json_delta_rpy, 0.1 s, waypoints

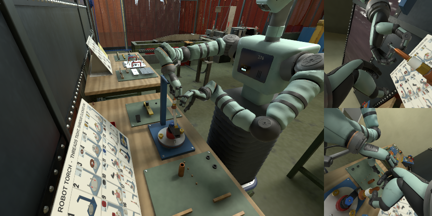R 524 16 285, 0 -3 -100, -11 99 -3, 9, tips 14 24 91, 15 55 92, 5 36 62. L 515 98 283, 75 37 -55, -49 -25 -84, 35, tips 13 -16 105, 20 -63 105, 5 -63 105. Base. Camera 781 569 624, -28 -79 -55, -95 32 1

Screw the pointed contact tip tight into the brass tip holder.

{"right": {"position": {"x": 0.3, "y": -0.6, "z": -0.2}, "rotation": {"roll": -0.5, "pitch": -0.1, "yaw": -1.4}, "grip": 0.03, "thumb": {"thumb_x": 0.0, "thumb_y": 4.0, "thumb_z": 0.0}, "index": {"index_x": 0.0, "index_y": -6.0, "index_z": 0.0}, "middle": {"middle_x": 0.0, "middle_y": 0.2, "middle_z": -0.4}}, "left": {"position": {"x": 0.1, "y": 0.6, "z": 0.0}, "grip": 0.44, "thumb": {"thumb_x": 0.0, "thumb_y": 0.5, "thumb_z": 0.2}, "index": {"index_x": 0.0, "index_y": -0.2, "index_z": -0.1}, "middle": {"middle_x": 0.0, "middle_y": -0.1, "middle_z": 0.0}}, "base": {"forward": 0.0, "left": -0.2, "turn_left": 0.0}}
